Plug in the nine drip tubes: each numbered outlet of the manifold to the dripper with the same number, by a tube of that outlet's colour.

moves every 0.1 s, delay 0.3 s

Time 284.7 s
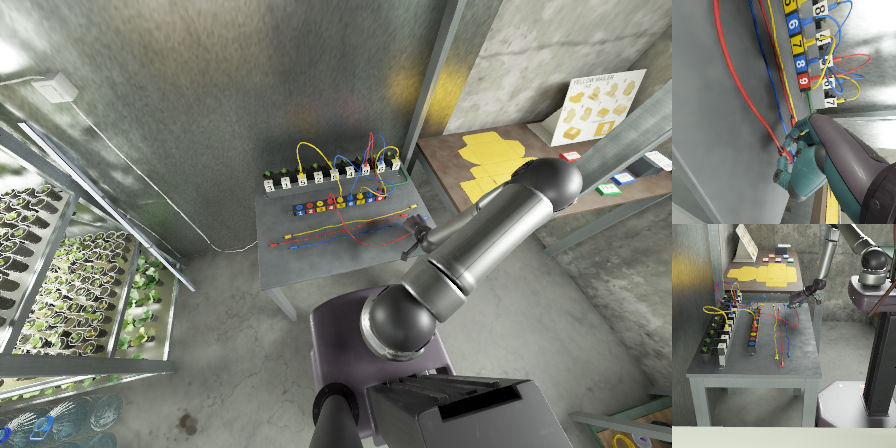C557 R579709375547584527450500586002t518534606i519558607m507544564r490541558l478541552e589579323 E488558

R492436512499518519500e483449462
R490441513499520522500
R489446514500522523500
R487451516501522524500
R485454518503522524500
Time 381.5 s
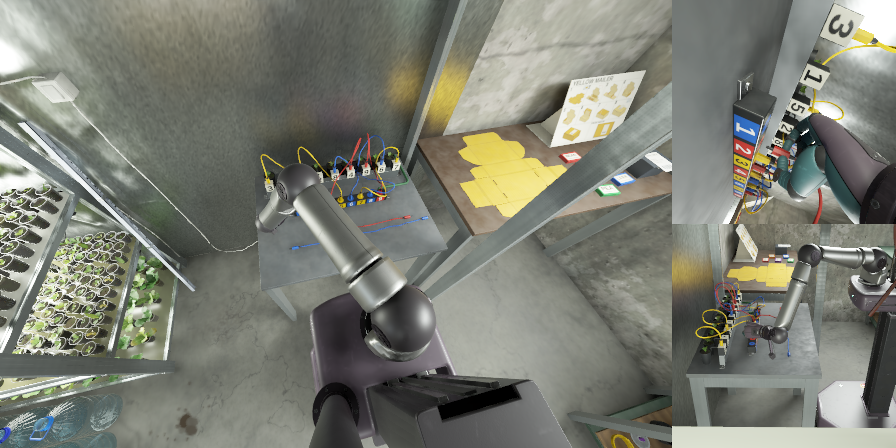C557 R472695408591532527472500596001t518534606i519556608m507545562r490544556l478542551e475600344 E488558

R501505499
R501505499
R501505499
R501505499
R501505498t501516491i503484489m500500501r500499500
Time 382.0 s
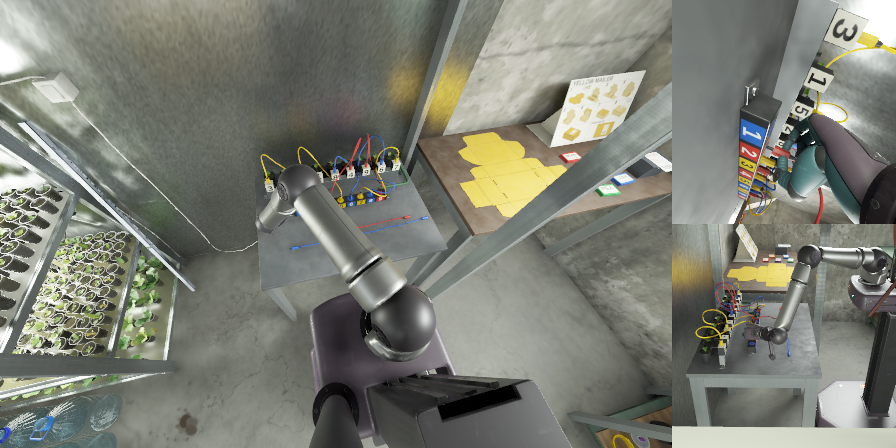C557 R471697408590535526472501596001t518534606i519556608m507545562r490544556l478542551e475601345 E488558

R501506498t502519489i504482487
R502507498t503522487i505479485
Rt504524485i505477482
Rt505526482i506475479
Rt505527481i507474478
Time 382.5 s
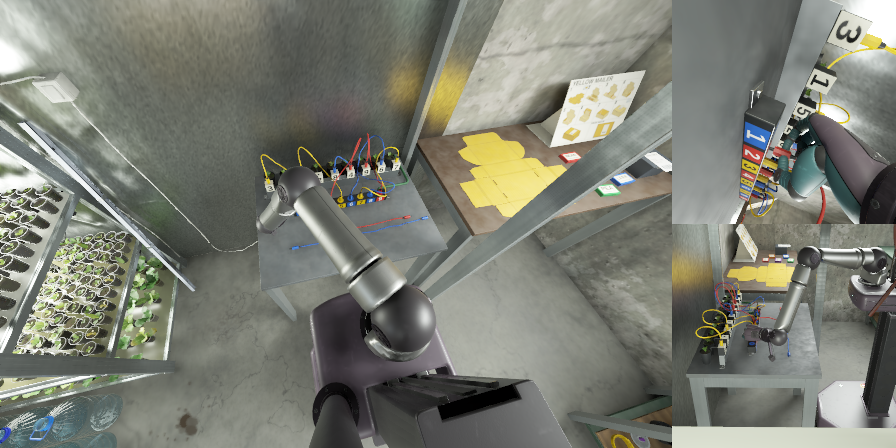C557 R471699408590535526472501596001t517535606i519557608m507545563r490543556l478542551e475603345 E488558

hold
hold
R502504497503500501500
R502505496505500502500
R503507496505500502500
R503509496
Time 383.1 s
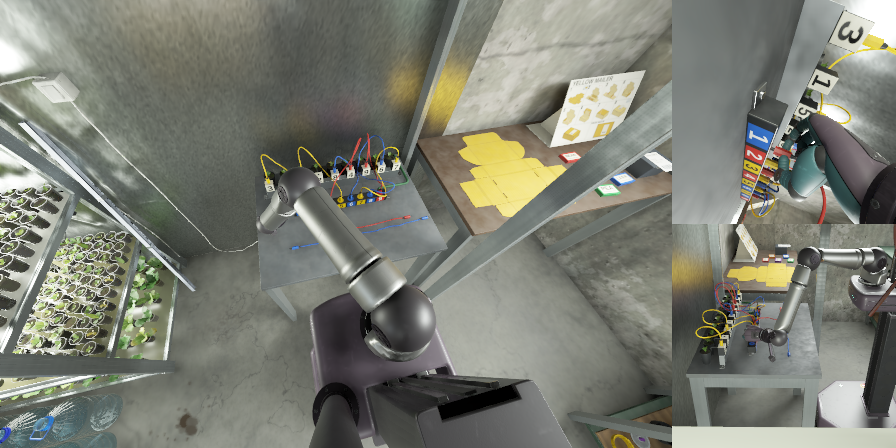C557 R471699409590535526472501596000t517536606i518557608m507545563r490543556l478542551e475603345 E488558

R503512495501500501500
R503513495
R503515494
R503516494
hold
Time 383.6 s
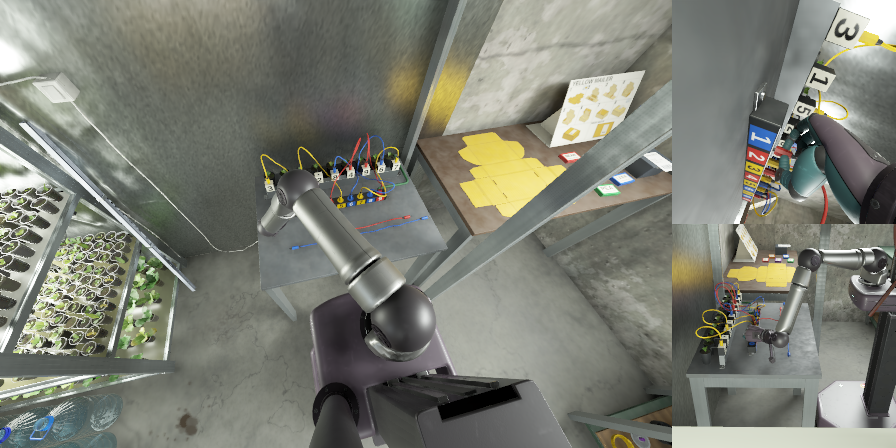C557 R471700408589535528472494596000t516536605i518557608m507545563r490543556l478542551e474604345 E488558

hold
hold
hold
hold
R502504497t506519487i505478485
